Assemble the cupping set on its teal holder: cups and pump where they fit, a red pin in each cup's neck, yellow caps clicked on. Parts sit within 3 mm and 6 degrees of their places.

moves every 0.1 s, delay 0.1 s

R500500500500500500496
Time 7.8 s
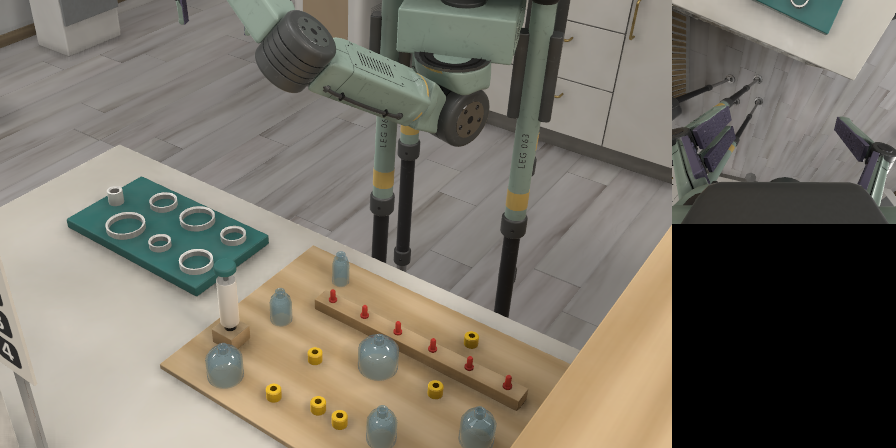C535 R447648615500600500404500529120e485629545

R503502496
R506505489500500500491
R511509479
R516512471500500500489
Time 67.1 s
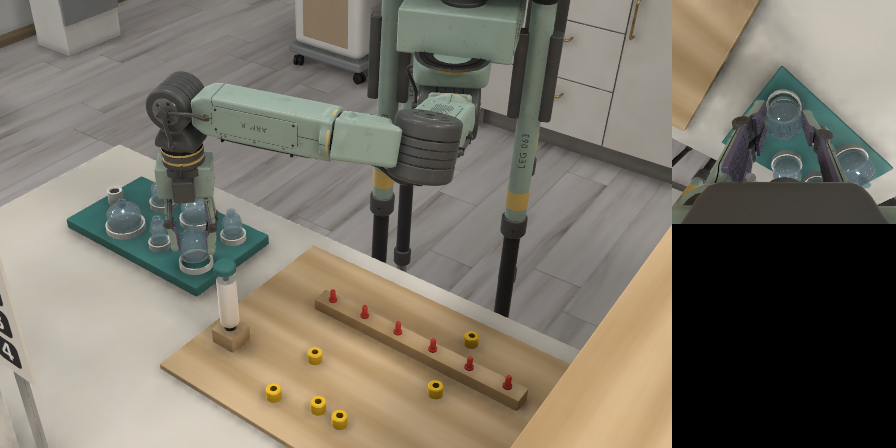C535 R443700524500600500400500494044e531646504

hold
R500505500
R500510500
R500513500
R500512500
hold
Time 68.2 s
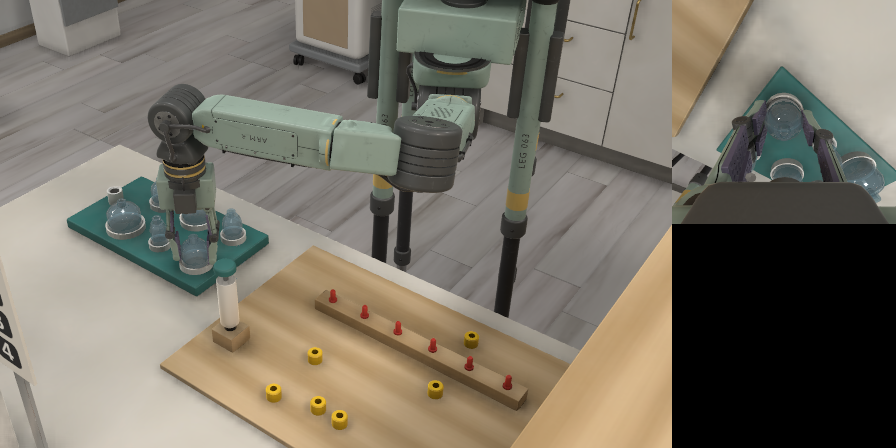C535 R443705524500600500400500494044e531648503

hold
hold
hold
hold
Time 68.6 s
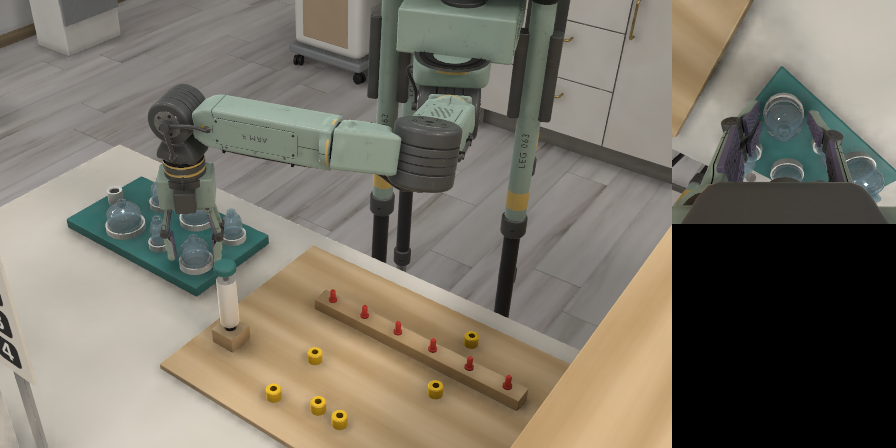C535 R443705524500600500400500494060e531648503

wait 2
R500492500
R500482500
R501468499
R502460495500500500496
R508458482
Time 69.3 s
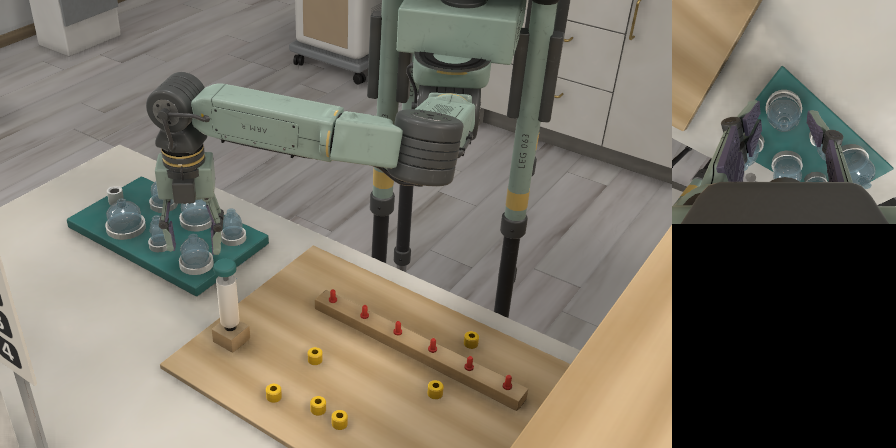C535 R443698524500600500400500494060e531645504

R514460468500500500490
R519466457
R520471455500500500493
R520474454
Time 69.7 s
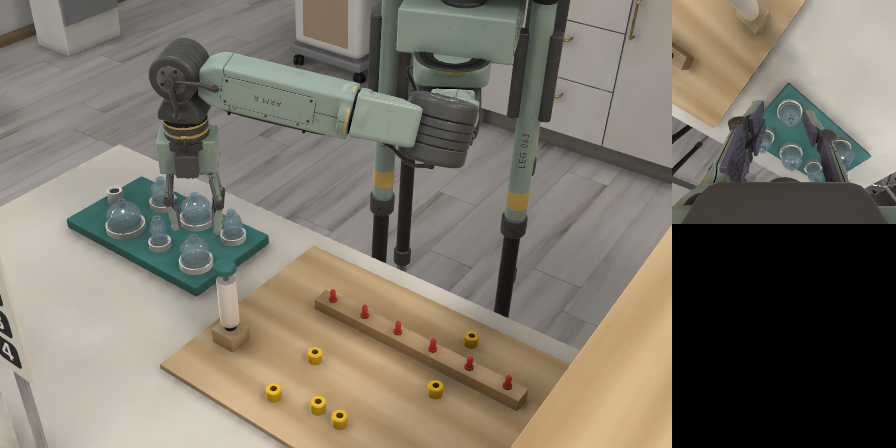C535 R448682512500600500400500494049e537640506

R520474453
R521476452
R520481455
R515495465
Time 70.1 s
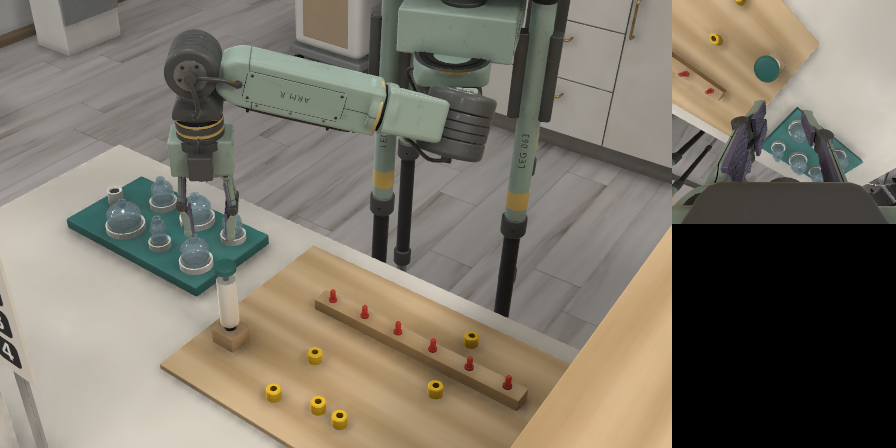C535 R457671493499600501400499494045e542638506

R510507475
R505513488
R502511496
R500506500
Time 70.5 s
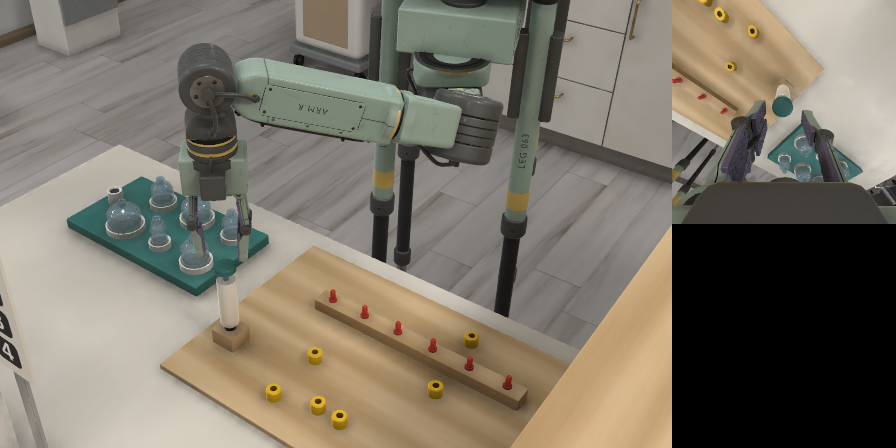C535 R461672482500600501400500494045e544639505

R500503500
hold
hold
hold
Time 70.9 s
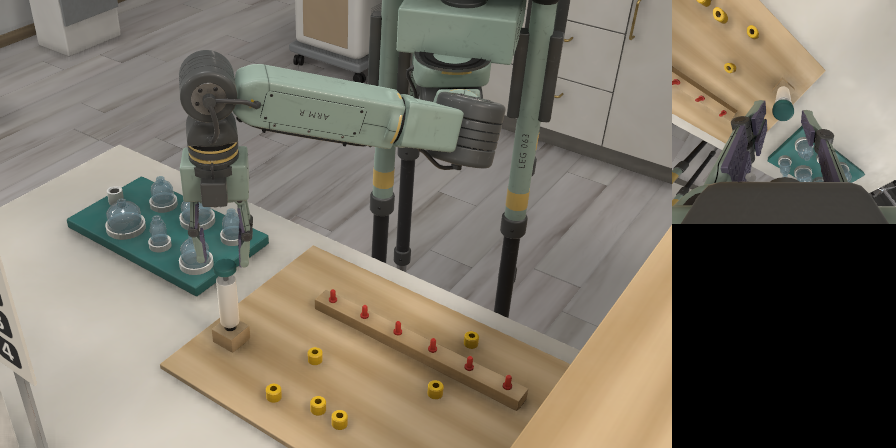C535 R461674482500600500400500494045e545640505

R500507500
R501515500
R501524499
R500529500
R500530500
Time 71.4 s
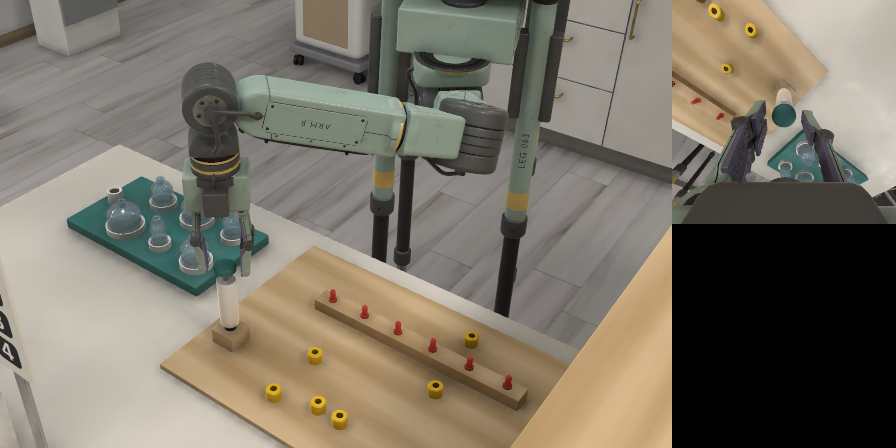C535 R462679482500600500400500494045e546642503

R500528500
R500521500
R500515500
R500507500
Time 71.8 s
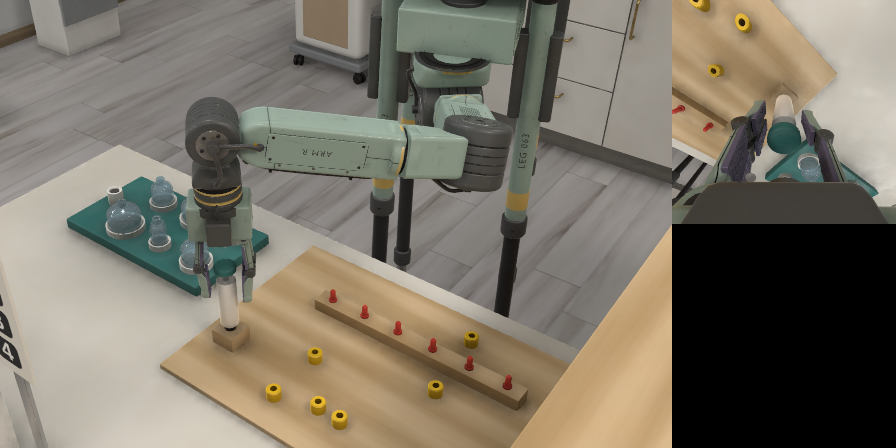C535 R462690482500600500400500494045e548648501

hold
hold
R500500500500500500460
R500500500500500500460
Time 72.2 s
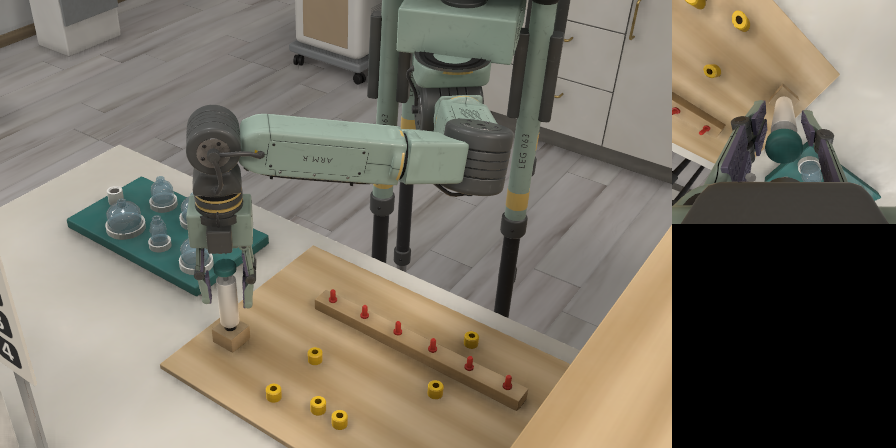C535 R462692482500600500400500494045e548648501

R500500500500500500460
R500500500500500500462
hold
hold
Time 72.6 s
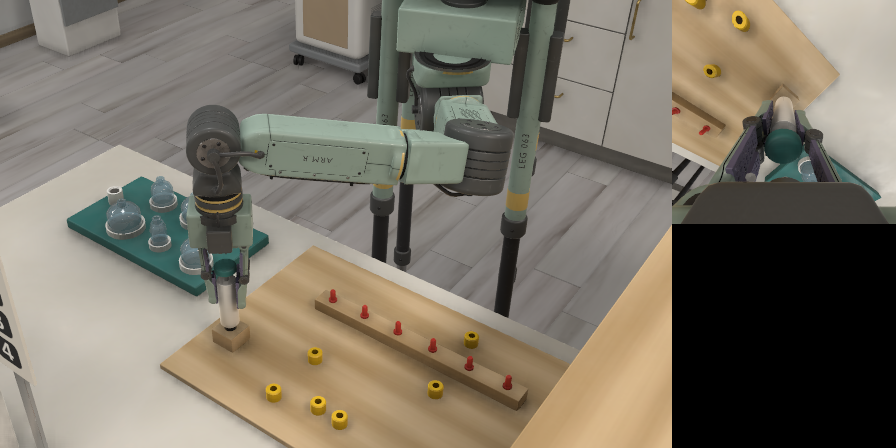C535 R462692482500600500400500494026e548648501

hold
hold
hold
hold
R500492500
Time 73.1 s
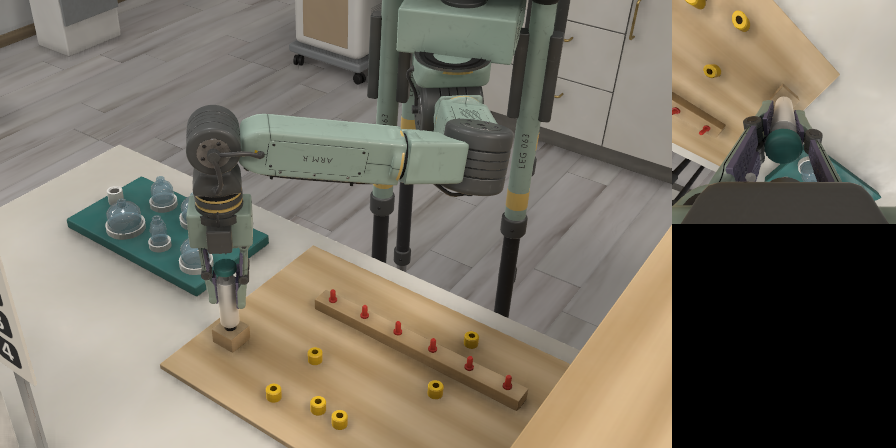C535 R462692482500600500400500494026e548648501

R500482500
R500469501
R499460503
R496454511
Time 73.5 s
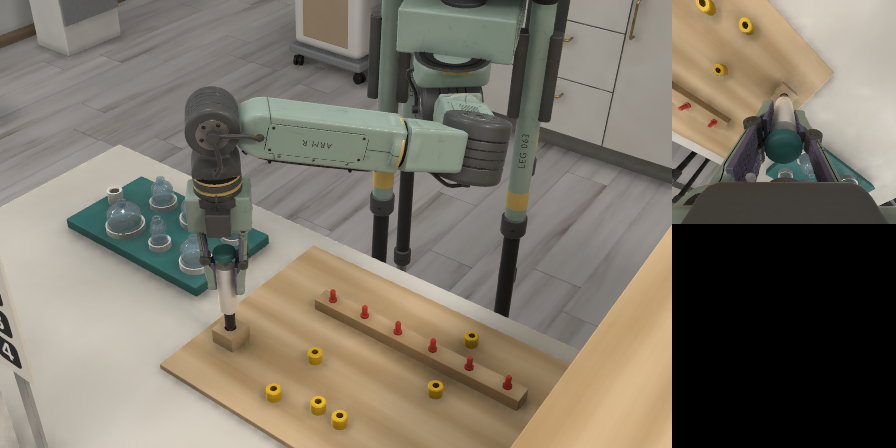C535 R462683482500600500400500494026e548645502

R492454519
R487462532
R483475541
R481488548e486486509
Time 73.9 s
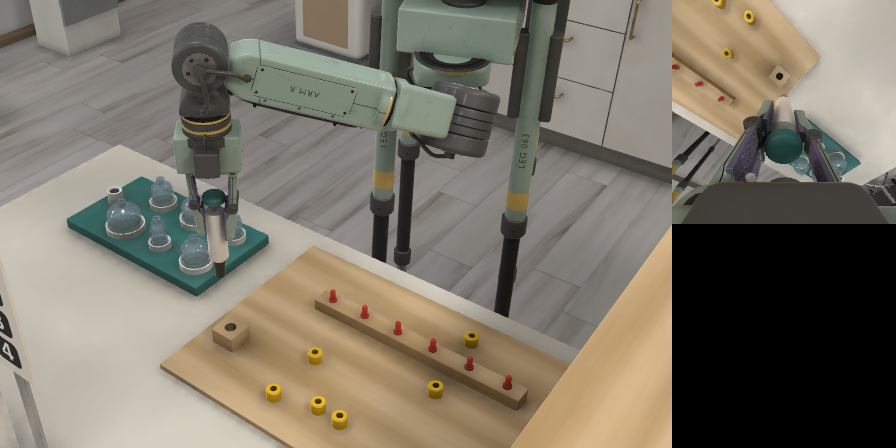C535 R458667492500600500400500494026e543636506

R479496551
R478502550
R476505550
R475505550
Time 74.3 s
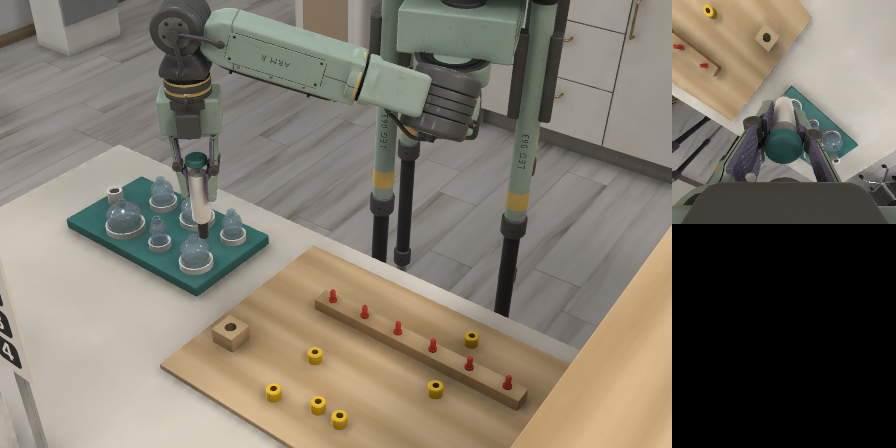C535 R449665512500600499400500494026e536632510

R473505549
R471505547
R469505545e463504511
R467504543e458510512
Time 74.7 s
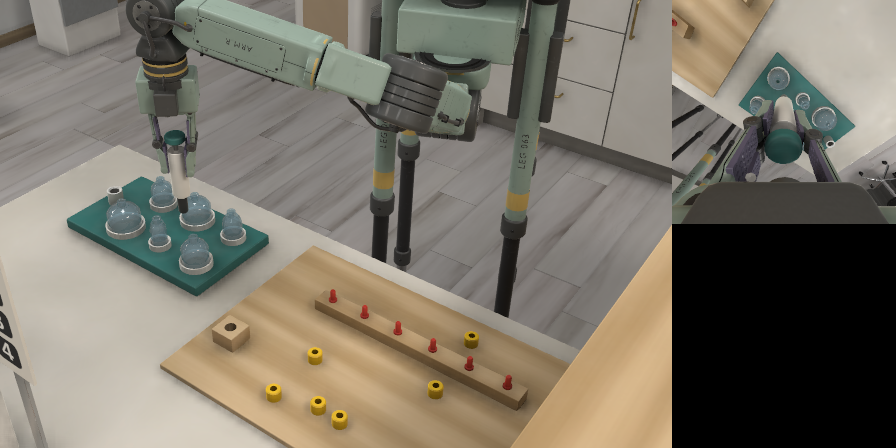C535 R438667532500600500400500494026e525631513

R465505542
R462505541
R461505540
R460505538
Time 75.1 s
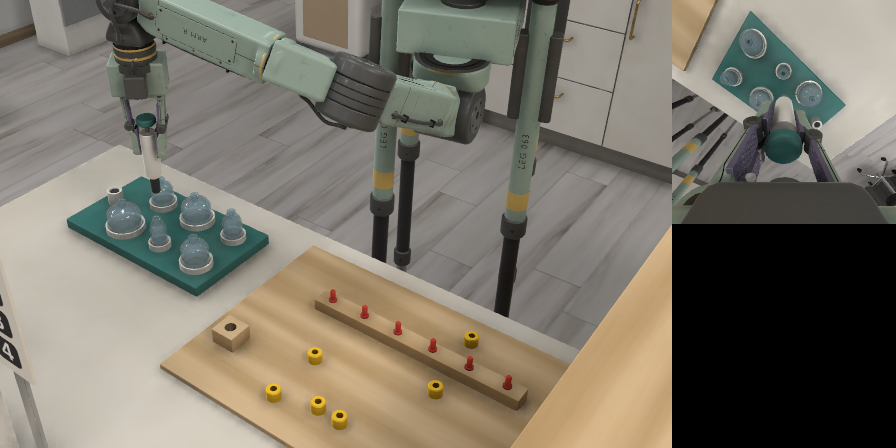C535 R423669549501600500400501494026e507633520

R459507537
R460511535
R464514531
R473517523
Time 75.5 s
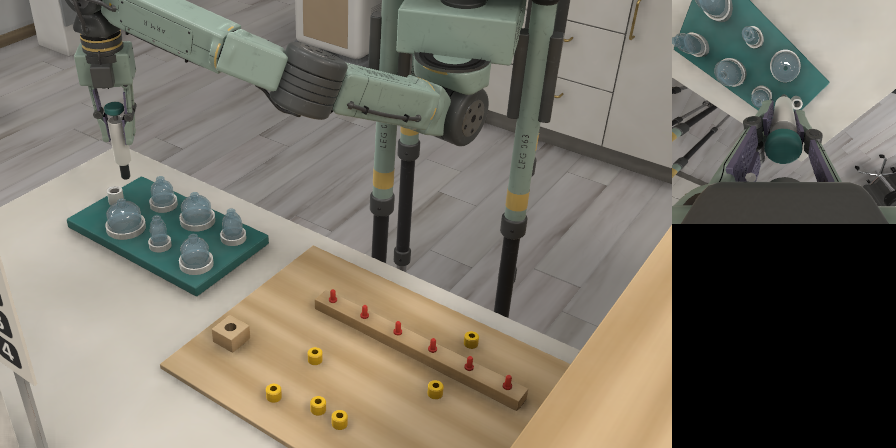C535 R409672563501600500400501494026e491635533

R483519514
R492516506
R497511502
R499506500
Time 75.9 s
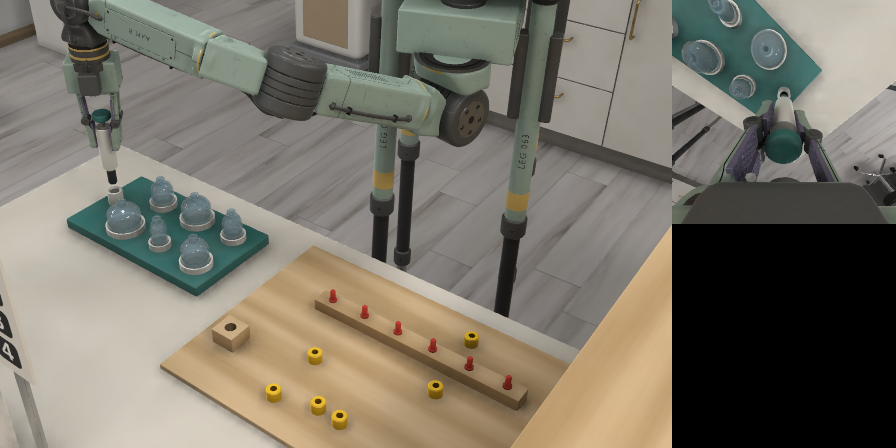C535 R401680570500600500400500494026e483639540

hold
hold
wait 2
R500504500
R500509500
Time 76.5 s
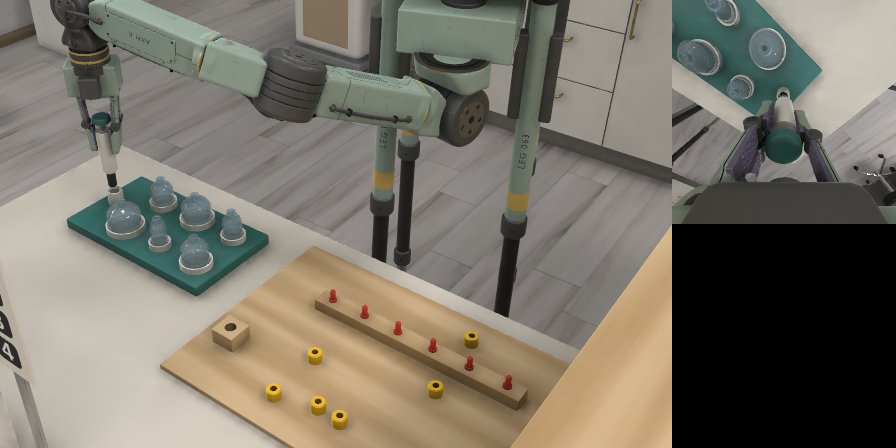C535 R401681570500600500400500494026e483640539

R500512500
R500511500
R500512500
R500513500
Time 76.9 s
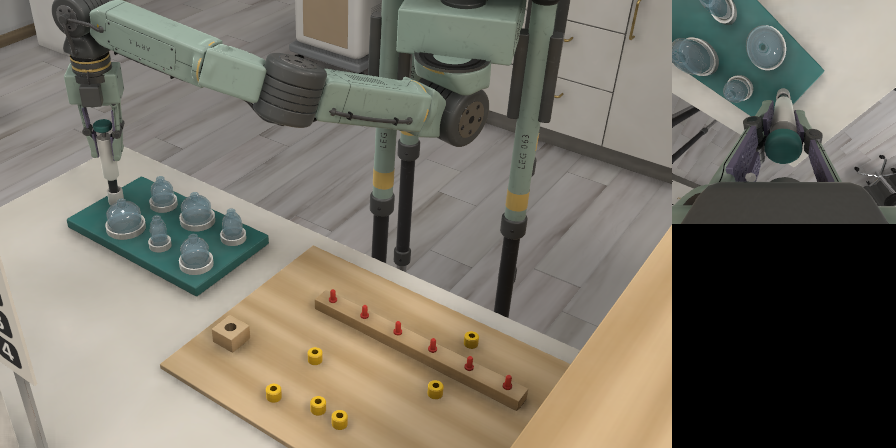C535 R401685570500600500400500494026e483642538

R500512499
R500509499
R500505500
hold
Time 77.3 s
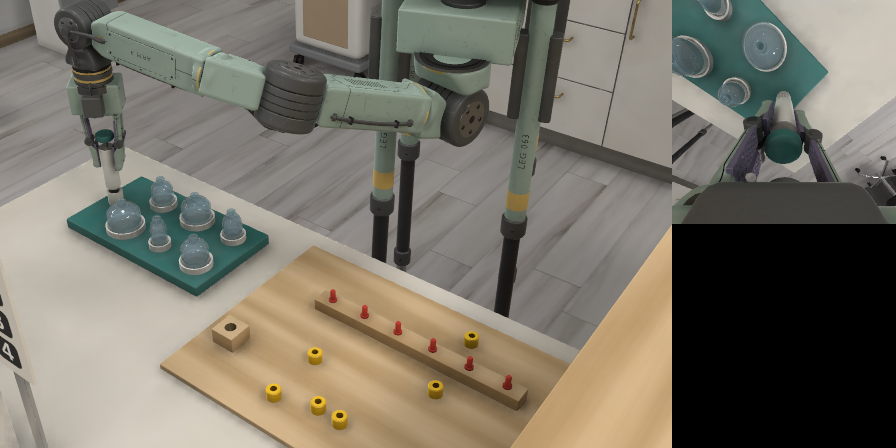C535 R401689570500600500400500494026e483644536

hold
R499501500500500500520
hold
hold
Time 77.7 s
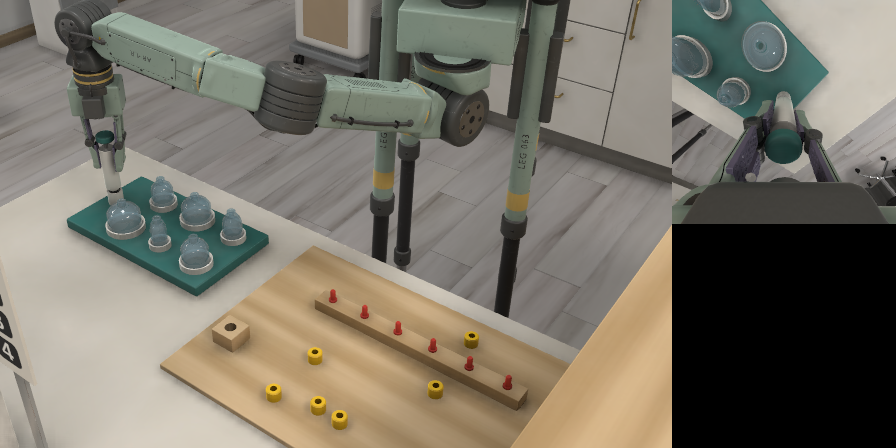C535 R401690570500600500400500494027e483644537

hold
hold
hold
hold
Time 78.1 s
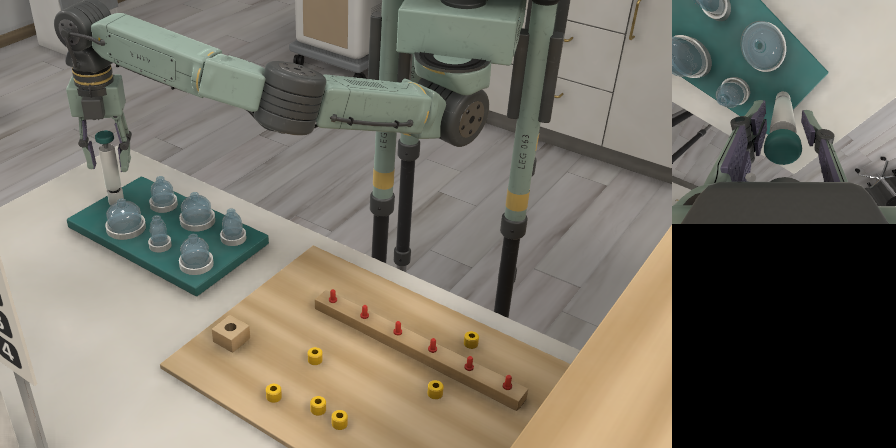C535 R400690570500600500400500494046e483644537

hold
R500491500
R500481500
R501467501
R501458500
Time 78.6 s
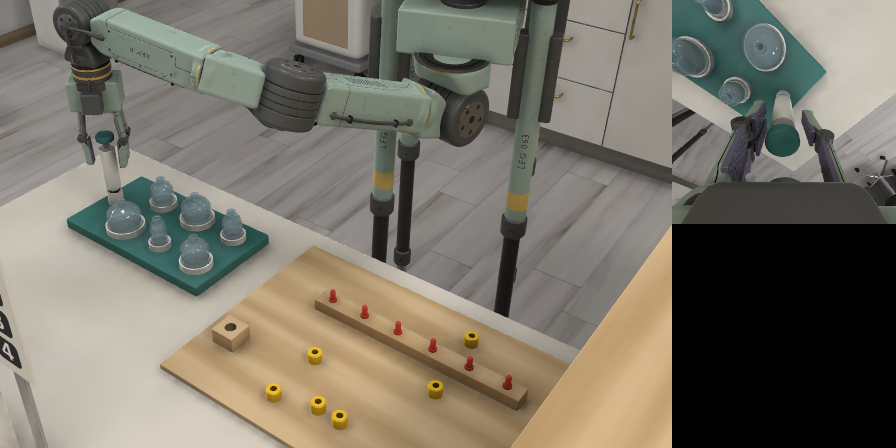C535 R400686570500600500400500494046e483642537

R506450496
R513451491500500499496
R526466480
R538483471500500500492
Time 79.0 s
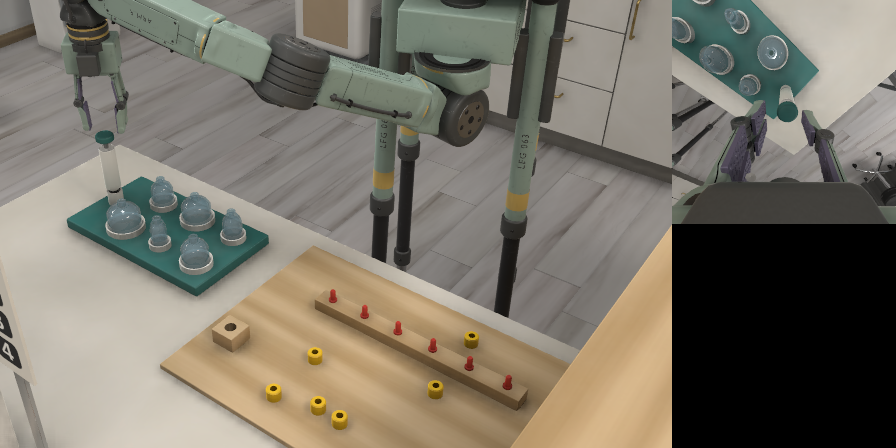C535 R403668568500600500400500494045e485635541

R545501466
R546510466500500500492
R547517466
R546518467500500499491
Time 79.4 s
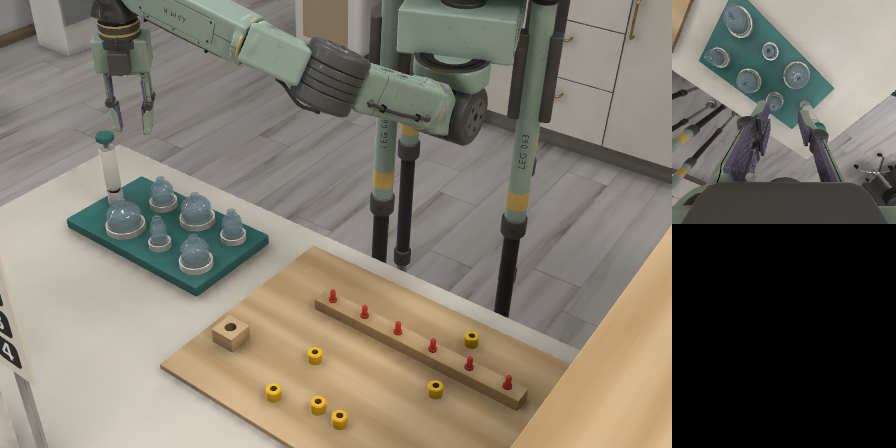C535 R420665556499600500400499494034e501632526

R546518466
R545517467501500499494
R546518466
R547518466
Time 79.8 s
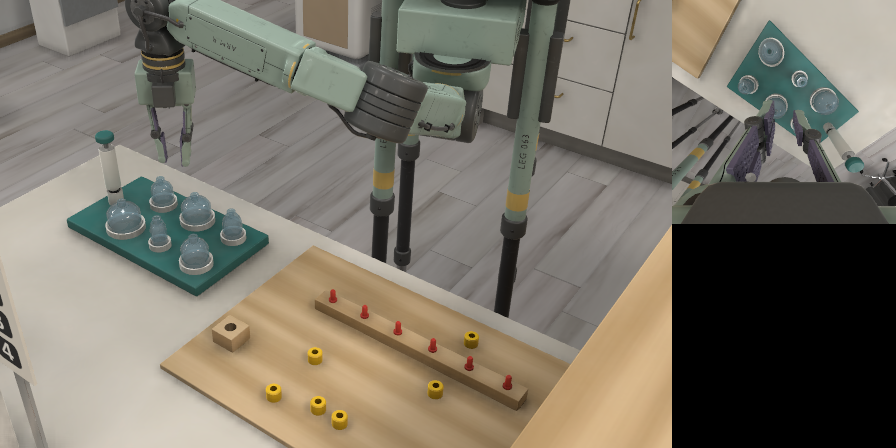C535 R438672542499600499400499494022e520635513

R546517467
R546517467e551511486
R546517467
R547518466
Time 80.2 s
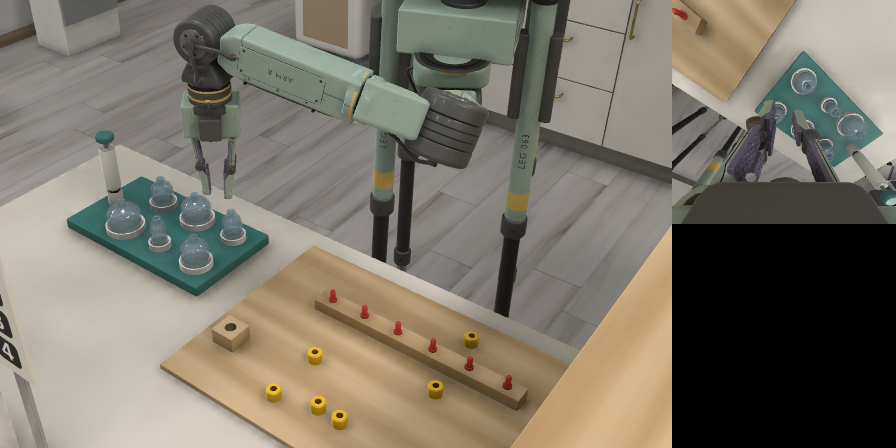C535 R454678530499600500400499494021e541640505

R546518466
R545517467
R545516468e549508505
R545517468e551500511
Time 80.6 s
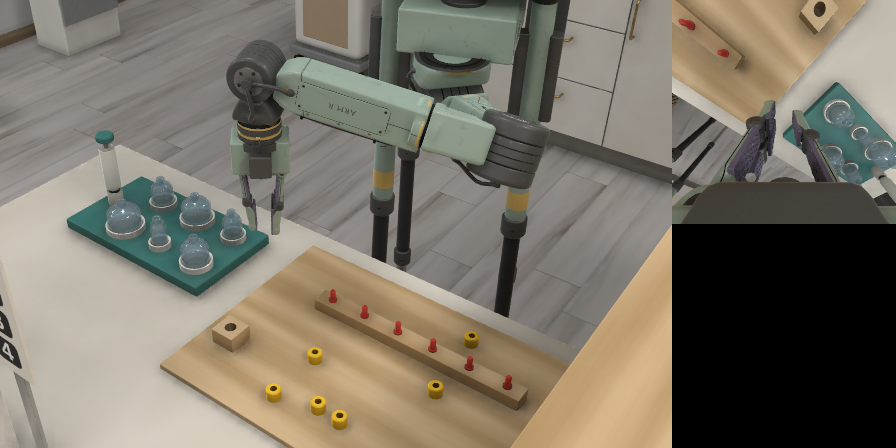C535 R475686515499600500400499494021e562647502

R544518468
R540519470
R532519476
R524517483
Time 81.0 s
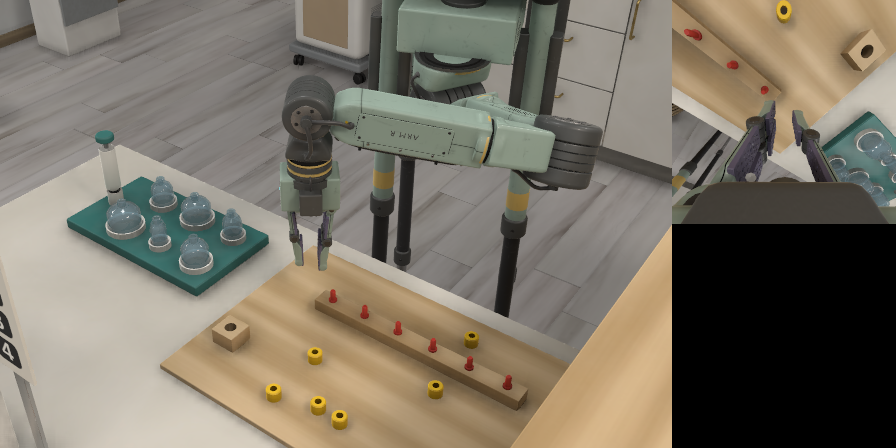C535 R493693502499600500400500494021e582650506

R513514491
R505511496
R501506499
hold
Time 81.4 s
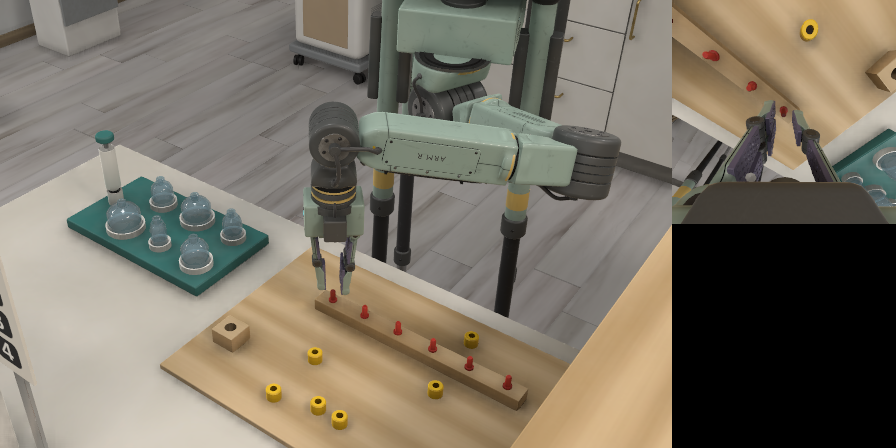C535 R499699497500600501400500494021e588655508

R500500500
hold
hold
R500504501
R500508501
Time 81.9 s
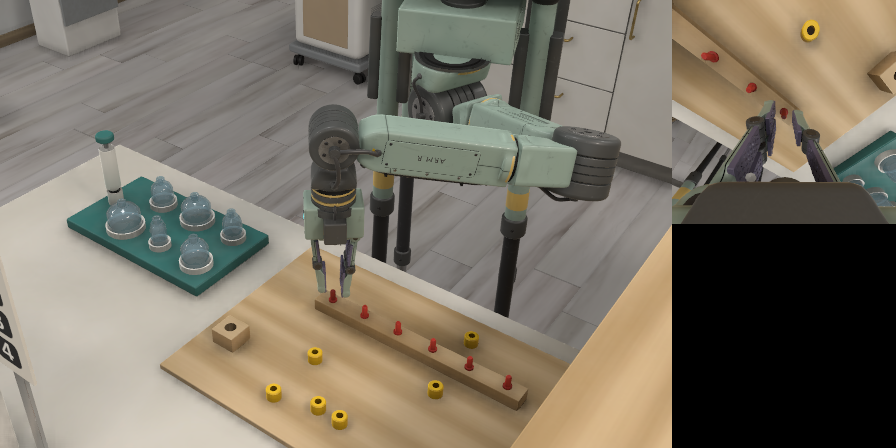C535 R500700497500600500400500494021e588655508

R500511500
R500512500
R500511500
R500508500
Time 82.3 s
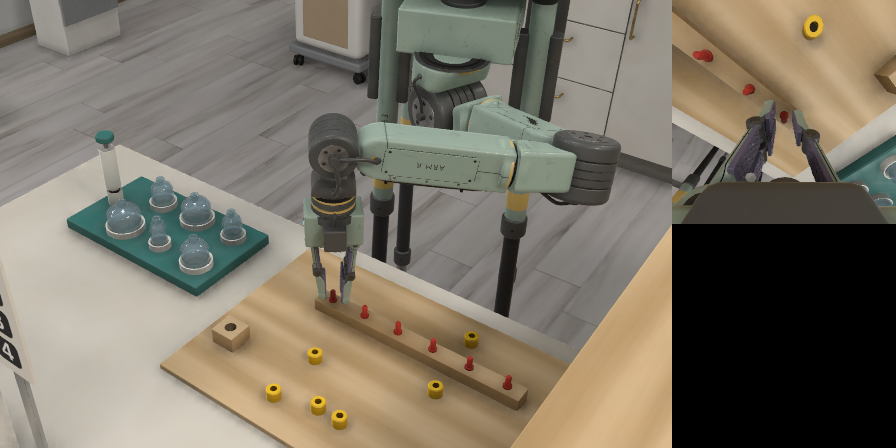C535 R500704497500600500400500494021e588657507

R500504500
hold
hold
R500500500500500500486
hold
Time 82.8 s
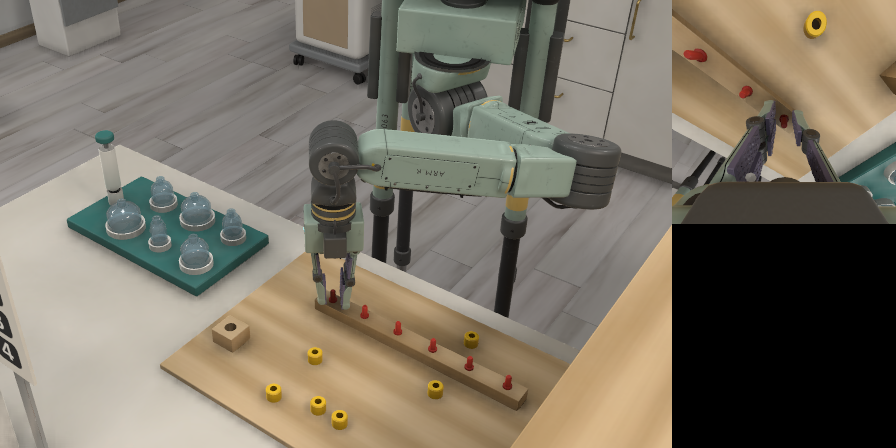C535 R500706497500600500400500494021e589658507

hold
hold
hold
hold
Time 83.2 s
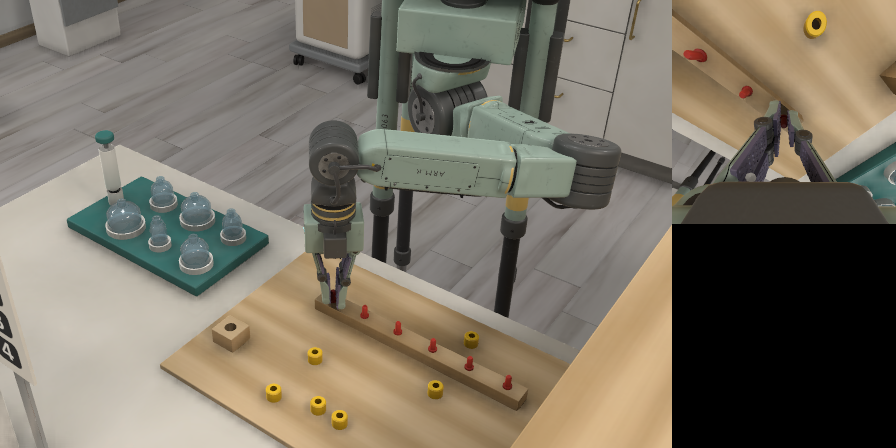C535 R500706497500600500400500494008e589658507

hold
R500500500500500500497
hold
hold
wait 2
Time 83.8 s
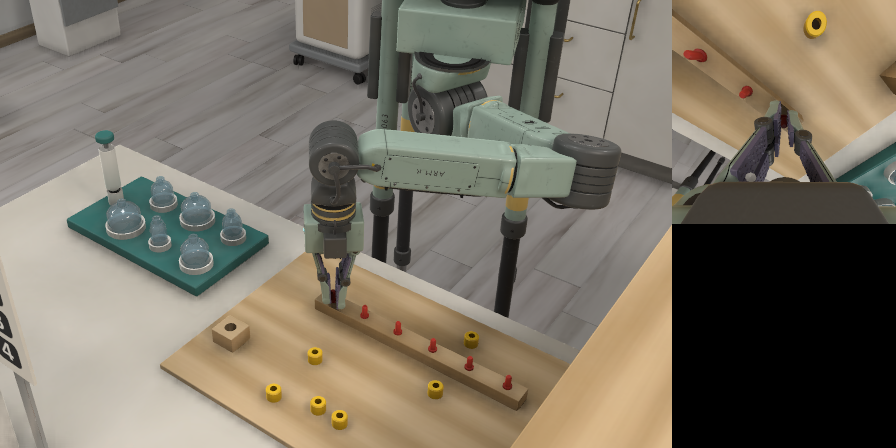C535 R500706497500600500400500494007e589658507

R500492500
R499483501
R494473503
R486469506
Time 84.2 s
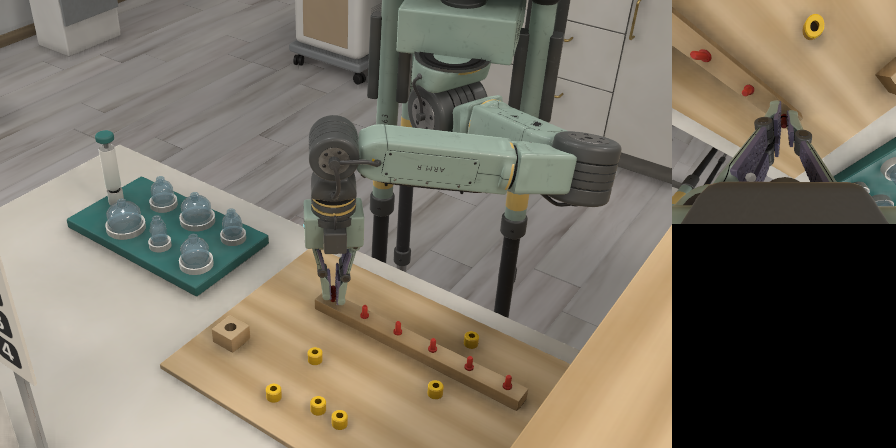C535 R500703497500600500400500494007e588656507

R473471512
R460477517
R453484520
R451489521
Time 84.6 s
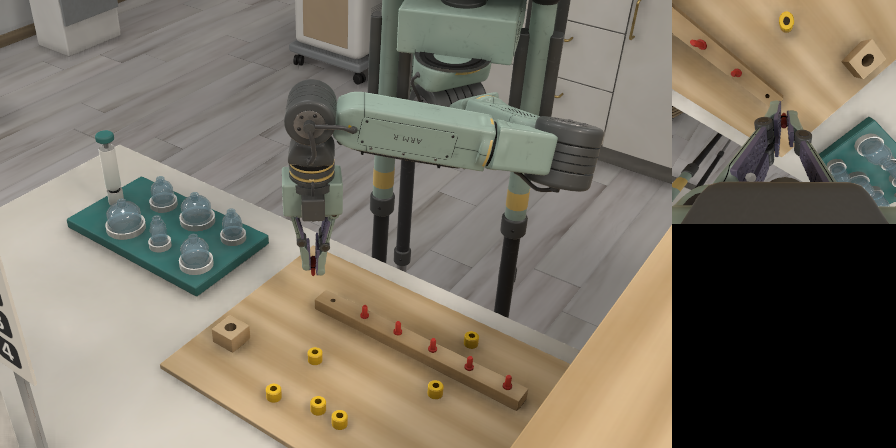C535 R492692501500600500400500494007e578649505

R451491522
R451492522
R451492521
R450492521
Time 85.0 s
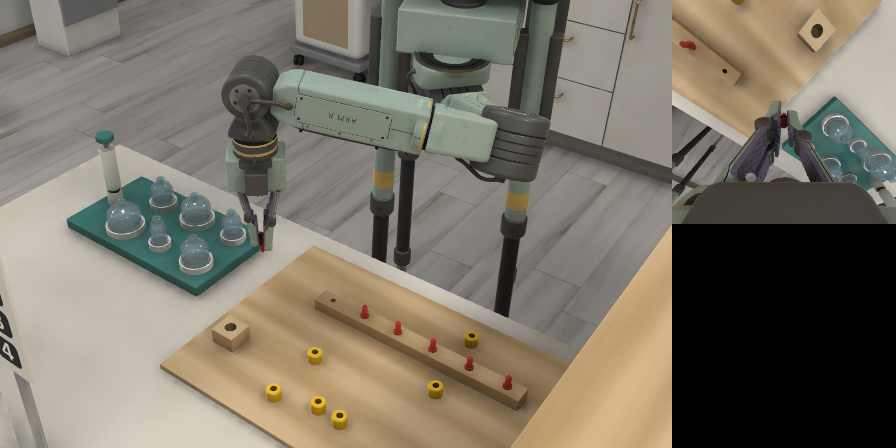C535 R472687509501600500400501494007e558644503

R453494520
R456496519
R464501516
R475505511
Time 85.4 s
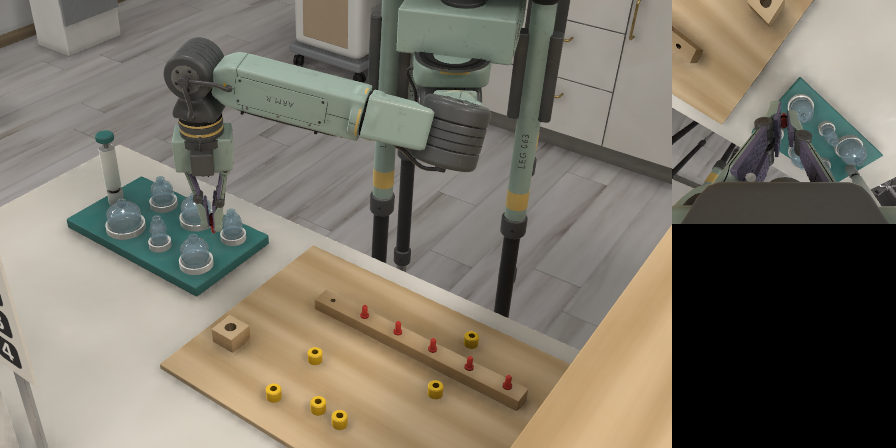C535 R450684519501600500400501494007e537641505

R487508505
R495508502
R499506500
hold
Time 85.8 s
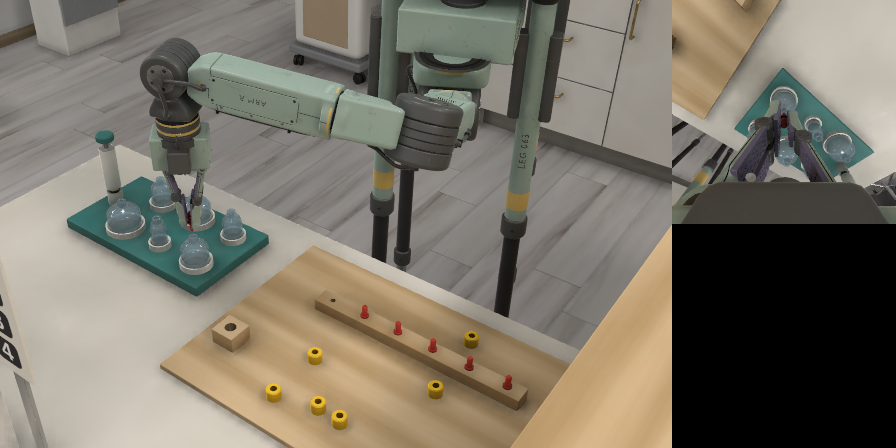C535 R443687522500600500400500494007e531642506

hold
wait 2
R500503500
R500507500
R500510500
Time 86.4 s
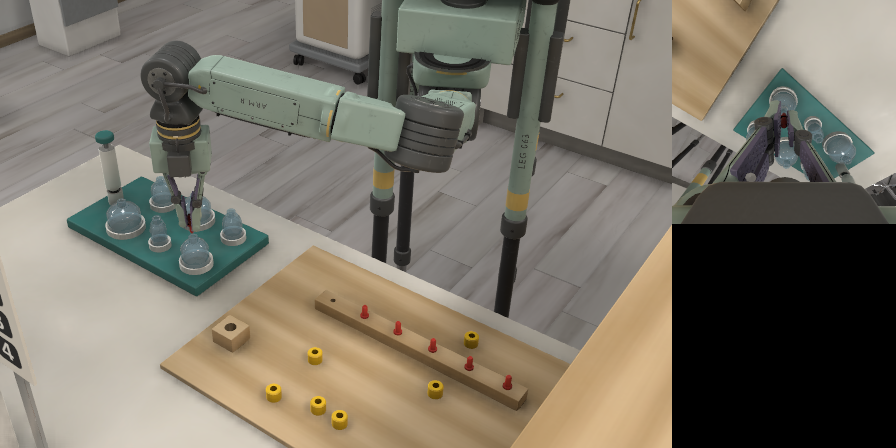C535 R443688522500600500400500494007e531642506

R500510500
R501509500
R501507500
R500505500
